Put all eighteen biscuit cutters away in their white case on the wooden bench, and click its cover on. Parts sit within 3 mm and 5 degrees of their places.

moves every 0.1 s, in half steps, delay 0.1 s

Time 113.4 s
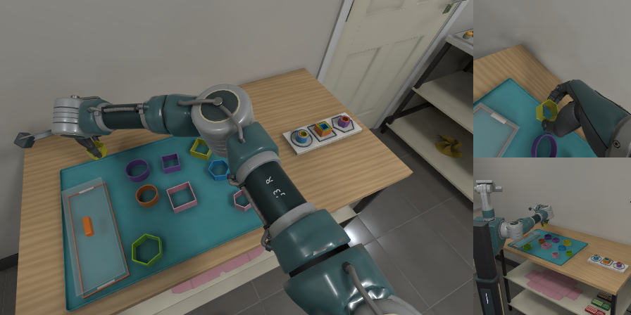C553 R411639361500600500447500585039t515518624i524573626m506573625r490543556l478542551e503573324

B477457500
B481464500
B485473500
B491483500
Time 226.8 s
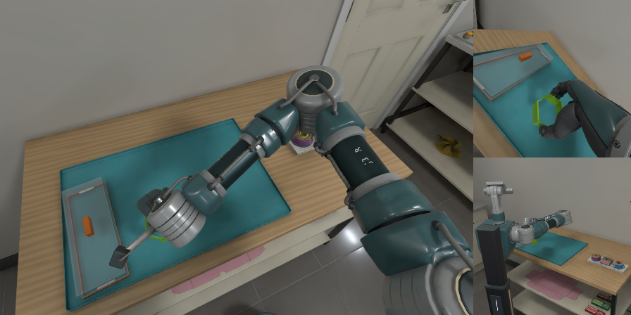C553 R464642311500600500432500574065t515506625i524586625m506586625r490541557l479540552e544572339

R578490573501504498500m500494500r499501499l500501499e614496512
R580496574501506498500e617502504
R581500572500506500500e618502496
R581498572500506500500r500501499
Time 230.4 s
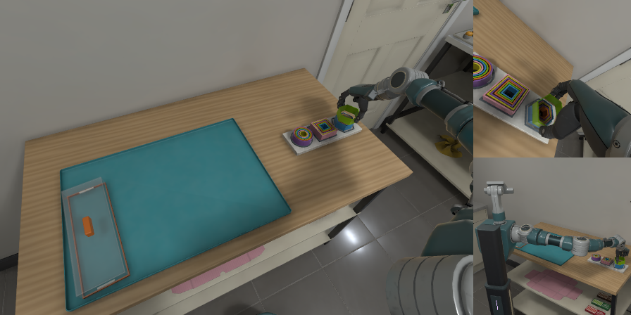C553 R605648412500600500457500590065t515506625i524586625m506586626r490543556l478541551e625583311

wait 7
R498498495
hold
hold
hold
R498498495500502500500
R496498494
R495500496500502500500
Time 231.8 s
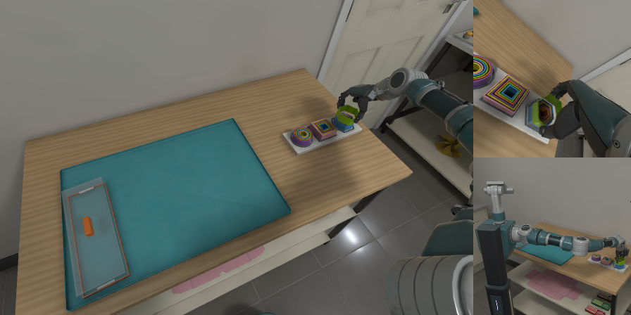C553 R604648412500600500458500591065t515506625i524586625m506586626r490543556l478541551e625583311

R495504496
R498506495
R499508496
R499508496
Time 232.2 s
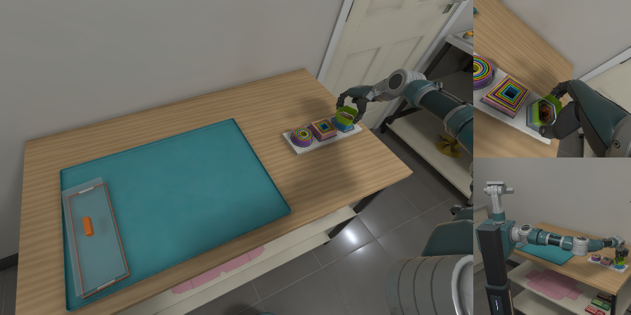C553 R604650412500600500458500591065t515506625i524586625m506586626r490543556l478541551e625583311

R497508497
R498508495
R499506496
R499506496
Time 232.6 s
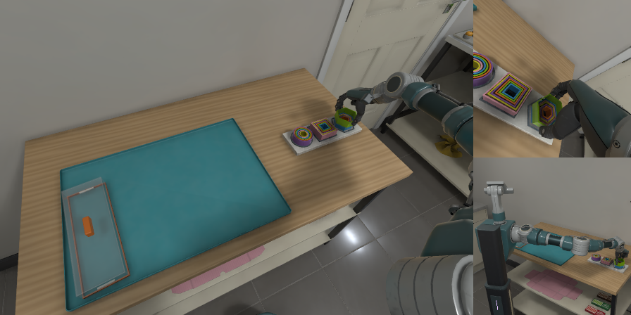C553 R604652412500600500458500591065t515506625i524586625m506586626r490543556l478541551e624583312

R499508497
R499508497
R497506497
R498506495
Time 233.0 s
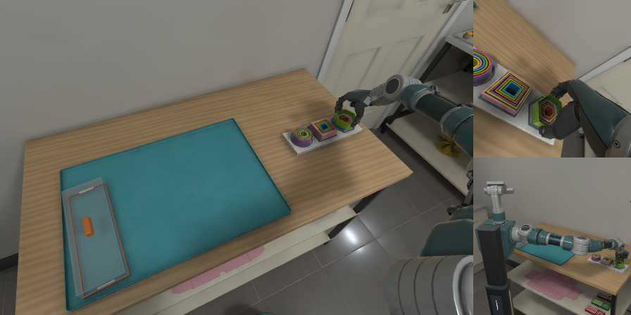C553 R604654413500600500458500591065t515506625i524586625m506586626r490543556l478541551e624583312

R498508495e495508502
R499508496
R499508496
R498504495
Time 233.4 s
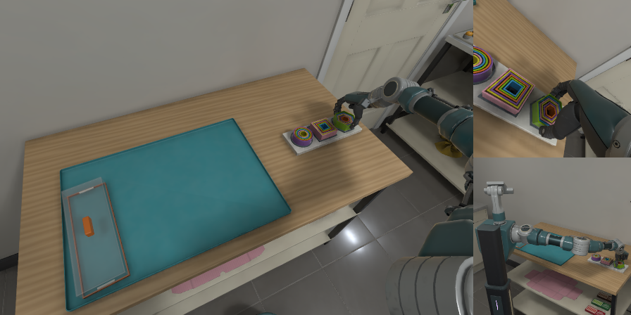C553 R604657413500600500458500591065t515506625i524586625m506586626r490543556l478541551e623584313

hold
hold
hold
R499498496t500506500i499497500m500497500
R499500496t501500500i500499500m500499500
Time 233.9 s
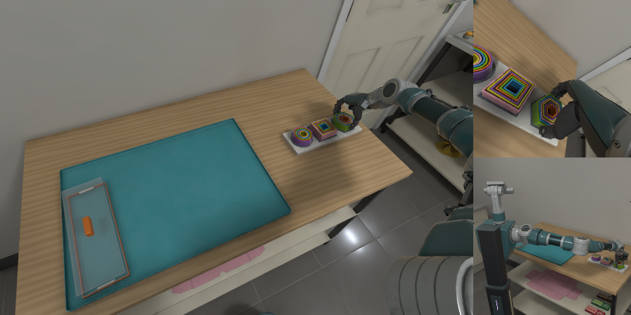C553 R604657413500600500458500591065t515506625i524586625m506586626r490543556l478541551e623584313

Rt500499500i500501500m500501500
R498500493t500499500i500502500m500502500
Rt500498500i500503500m500503500
R499494496t500497500i500503500m500503500
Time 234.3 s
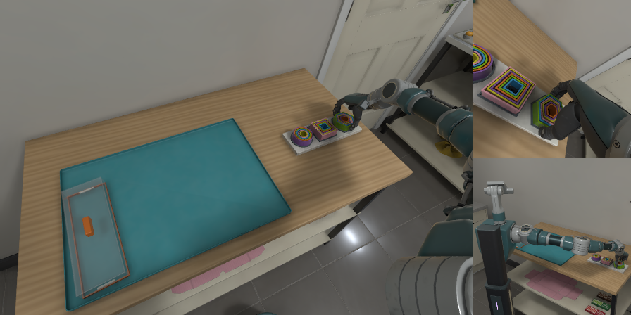C553 R604658412500600500458500591069t515504624i524588625m506588626r490543556l478541551e623584313

R499478496t500496500i500506500m500506500r500500503l500500502
R496462492r500499504l500499503
R484446486500496500500i500503500r500498507l501498506
R467434478500492500500
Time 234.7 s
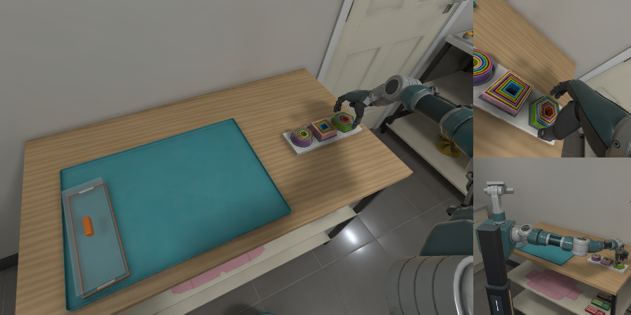C553 R603651412500600500457500590079t515500624i524594625m506594626r490541560l478540555e625584311

R442436465500486500500r500500503l500500503
R421444454500482500500r500500502l500500502
R404462446500478500500r500500502l500500502
R399478444500476500500e504506495
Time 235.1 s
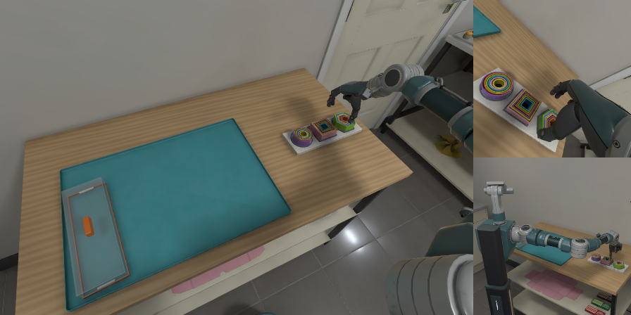C553 R588640403500600501446499584079t515500624i524594625m506594626r490541565l478539559e629583306

R397490443500474500500r500500502
R397496443500474500500
R397500442498476499500
R397498443499476502500
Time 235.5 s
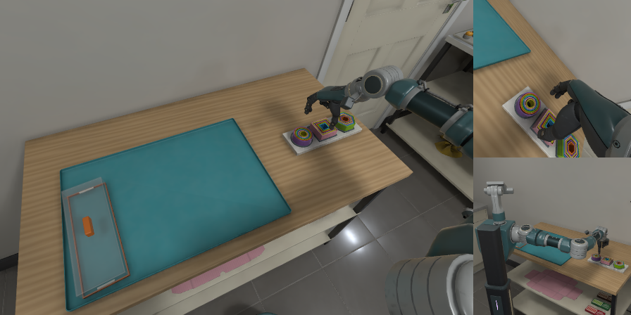C553 R567639391501600501432500573079t515500624i524594625m506594626r490541566l478539559e629583306

R397498443499474502500
R397498442500474500500e481500523
R396498441500476500500
R397498442500476500500
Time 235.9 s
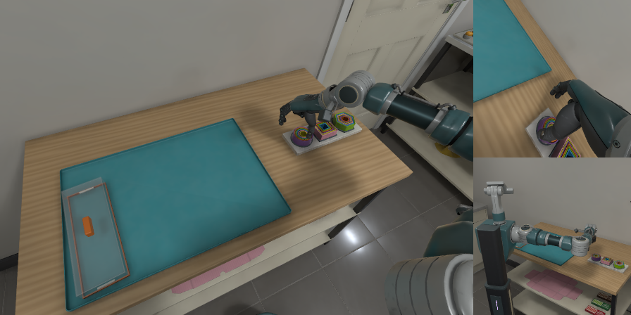C553 R545639380500600501420500560079t515500624i524594625m506594626r490541566l478539559e625582311

R397500442498476499500
R397498443499474502500
R397498443499474502500
R399498442500476500500
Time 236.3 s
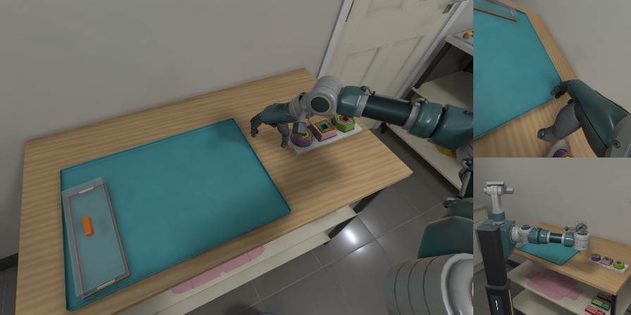C553 R520639366500600500409500542079t515500624i524594625m506594626r490541566l478539559e617578320

R397498442500476500500
R397498442500476500500
R397496442499476502500
R400498440499476502500
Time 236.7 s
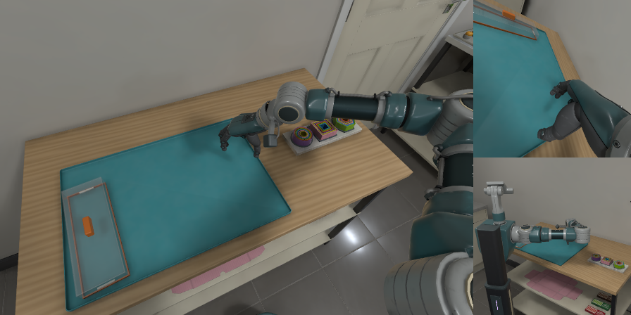C553 R499639355500600500403500525079t515500624i524594625m506594626r490541566l478539559e603575329

R400498440502474501500
R397498442502474501500e409480537
R397498442500476500500e404478533
R399496444500476500500e402480526
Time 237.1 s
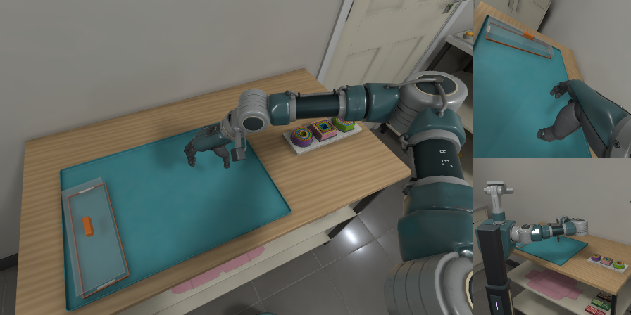C553 R480639344500600500400500509079t515500624i524594625m506594626r490541566l478539559e584572337

R399498442500476500500
R399496442499476502500
R398498440499476502500
R397498442501476503500e396498500
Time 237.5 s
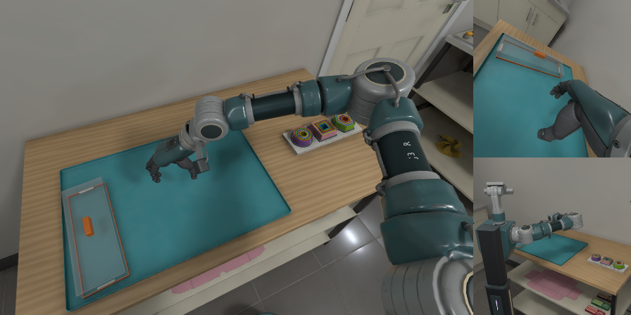C553 R455639331500600500401500489079t515500624i524594625m506594626r490541566l478539559e562571340

R399498442502474501500
R399498442502474501500
R400500440500476500500
R399498442499476502500e393518472
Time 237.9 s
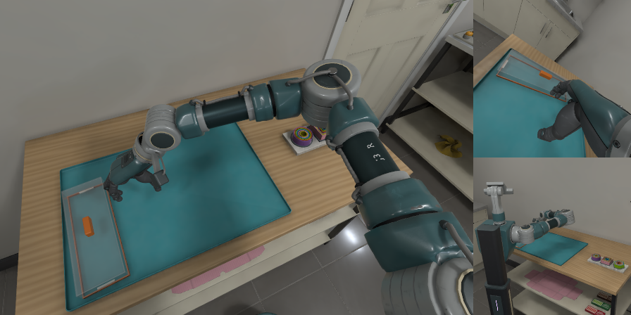C553 R434639319501600500404501471079t515500624i524594625m506594626r490541566l478539559e539572338

R399498442499476502500
R401498443502476501500
R416504450502480501500
R433508460499484502500
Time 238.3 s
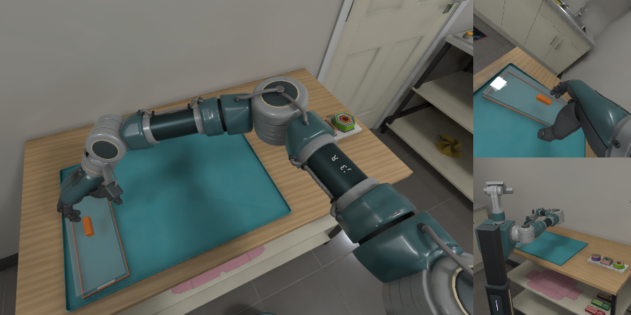C553 R414639308501600500410501456079t515500624i524594625m506594626r490541566l478539559e517577329

R460514476499490502500
R478518484
R492518493502498501500
R497514497e492504493
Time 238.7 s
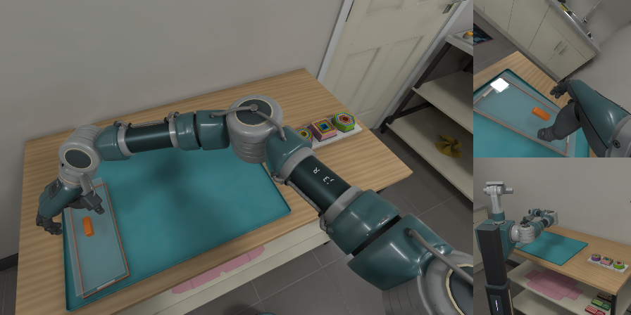C553 R410643306500600500412500452079t515500624i524594625m506594626r490541566l478539559e511581324

hold
hold
R501498496
hold
hold
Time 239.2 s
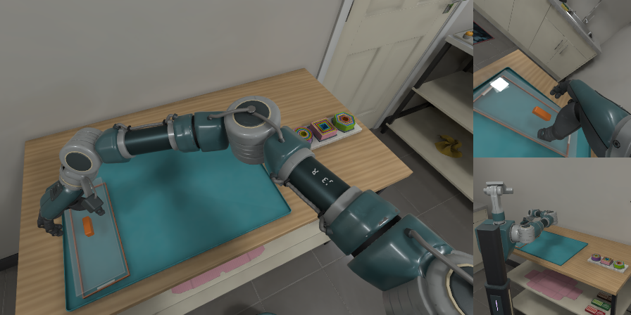C553 R410644306500600500412500452079t515500624i524594625m506594626r490541566l478539559e510581324

hold
hold
hold
R503500499
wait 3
R501504496t500505500i500495500m500495500
R501512496500502500500t500511500i500489500m500489500
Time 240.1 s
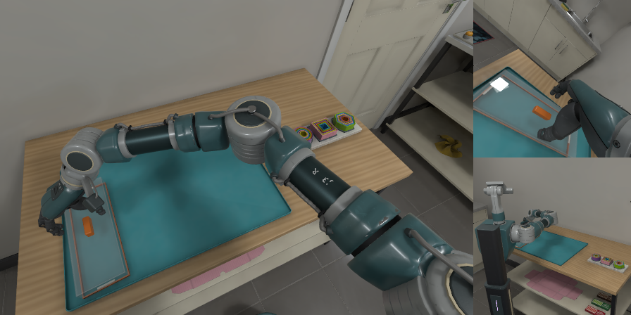C553 R410644306500600500412500452079t515500624i524594625m506594626r490541566l478539559e511581324

R501530498t500512500i500488500m500488500
R503544499t500511500i500488500m500488500
R503538499t500510500i500488500m500488500
R501518498t500510500i500489500m500488500
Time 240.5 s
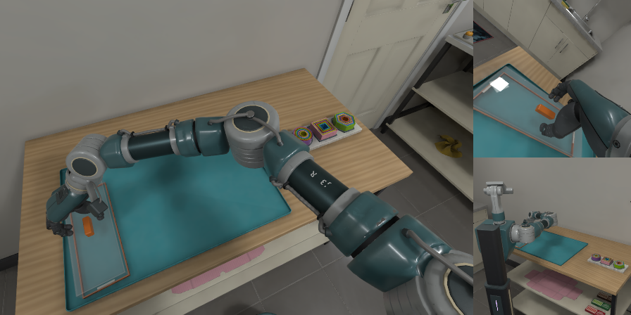C553 R410651306500600500412500453047t515515625i524577626m506577626r490541566l478539559e510585324

R499506496t500509500i500495500m500494500
Rt500499500
Rt500504499i500495499m500496499r500500498l501500499
Rt500503500i500498500m500499500r500499500l501500500
